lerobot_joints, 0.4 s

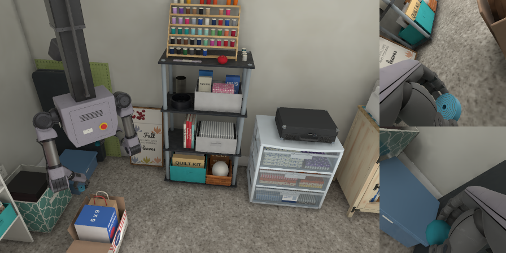R joints -15 2 105 -150 49 121, 407 -112 373, 30 -8 -95, 70 70 15, 37, tips 15 20 124, 23 71 125, 5 72 125, -13 67 121, -32 66 110. L joints -32 5 92 -138 63 59, 153 119 229, 17 6 -98, 17 98 9, 41, tips 15 -17 125, 23 -72 126, 5 -72 125, -12 -43 56, -28 -40 51. Torso joints 64. Base. Camera -1412 301 1679, 68 -49 -55, -58 -82 1
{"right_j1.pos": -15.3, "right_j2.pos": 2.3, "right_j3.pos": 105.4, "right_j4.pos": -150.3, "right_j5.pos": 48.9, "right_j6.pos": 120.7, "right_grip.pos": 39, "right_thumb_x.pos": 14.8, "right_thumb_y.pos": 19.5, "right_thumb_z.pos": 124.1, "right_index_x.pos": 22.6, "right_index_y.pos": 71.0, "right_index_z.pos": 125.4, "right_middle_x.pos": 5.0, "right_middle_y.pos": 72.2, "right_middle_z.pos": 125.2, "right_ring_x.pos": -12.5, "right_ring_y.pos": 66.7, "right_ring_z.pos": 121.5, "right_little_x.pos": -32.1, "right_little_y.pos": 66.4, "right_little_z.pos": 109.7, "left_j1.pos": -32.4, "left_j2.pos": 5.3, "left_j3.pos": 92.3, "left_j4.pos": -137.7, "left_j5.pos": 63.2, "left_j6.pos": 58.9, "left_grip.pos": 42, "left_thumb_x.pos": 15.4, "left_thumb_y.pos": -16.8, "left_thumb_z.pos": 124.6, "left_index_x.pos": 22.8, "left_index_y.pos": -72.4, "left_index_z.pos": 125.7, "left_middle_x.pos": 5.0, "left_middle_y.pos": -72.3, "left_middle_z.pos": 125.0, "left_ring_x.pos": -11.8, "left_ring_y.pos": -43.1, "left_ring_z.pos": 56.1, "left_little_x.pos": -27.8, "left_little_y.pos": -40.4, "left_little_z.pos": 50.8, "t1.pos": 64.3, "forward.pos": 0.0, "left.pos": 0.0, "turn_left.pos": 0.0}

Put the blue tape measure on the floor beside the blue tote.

{"right_j1.pos": -15.3, "right_j2.pos": 2.4, "right_j3.pos": 106.7, "right_j4.pos": -150.7, "right_j5.pos": 49.9, "right_j6.pos": 121.6, "right_grip.pos": 23, "right_thumb_x.pos": 16.6, "right_thumb_y.pos": 38.8, "right_thumb_z.pos": 120.3, "right_index_x.pos": 22.6, "right_index_y.pos": 60.6, "right_index_z.pos": 123.0, "right_middle_x.pos": 5.0, "right_middle_y.pos": 65.6, "right_middle_z.pos": 123.2, "right_ring_x.pos": -13.5, "right_ring_y.pos": 65.4, "right_ring_z.pos": 121.2, "right_little_x.pos": -31.7, "right_little_y.pos": 66.4, "right_little_z.pos": 109.7, "left_j1.pos": -32.9, "left_j2.pos": 5.4, "left_j3.pos": 93.9, "left_j4.pos": -137.9, "left_j5.pos": 64.0, "left_j6.pos": 59.8, "left_grip.pos": 26, "left_thumb_x.pos": 16.4, "left_thumb_y.pos": -33.0, "left_thumb_z.pos": 122.5, "left_index_x.pos": 22.7, "left_index_y.pos": -65.2, "left_index_z.pos": 124.4, "left_middle_x.pos": 5.0, "left_middle_y.pos": -64.1, "left_middle_z.pos": 122.9, "left_ring_x.pos": -11.7, "left_ring_y.pos": -43.2, "left_ring_z.pos": 56.1, "left_little_x.pos": -27.6, "left_little_y.pos": -40.5, "left_little_z.pos": 50.8, "t1.pos": 20.8, "forward.pos": -0.2, "left.pos": -0.1, "turn_left.pos": 0.0}
